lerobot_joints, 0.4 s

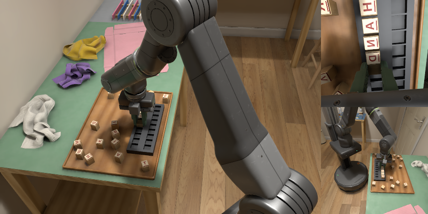R joints -11 44 87 0 49 57, 568 35 840, 0 0 -100, -71 -70 0, 21. Torso joints 415. Base. Camera -50 338 1552, 61 -39 -69, -58 -82 -5
{"j1.pos": -11.3, "j2.pos": 44.2, "j3.pos": 86.6, "j4.pos": -0.1, "j5.pos": 49.2, "j6.pos": 56.5, "grip.pos": 19, "t1.pos": 414.6, "forward.pos": 0.0, "left.pos": 0.0, "turn_left.pos": 0.0}

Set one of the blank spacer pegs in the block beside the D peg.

{"j1.pos": -11.3, "j2.pos": 44.3, "j3.pos": 86.7, "j4.pos": -0.1, "j5.pos": 49.1, "j6.pos": 56.5, "grip.pos": 29, "t1.pos": 414.6, "forward.pos": 0.0, "left.pos": 0.0, "turn_left.pos": 0.0}
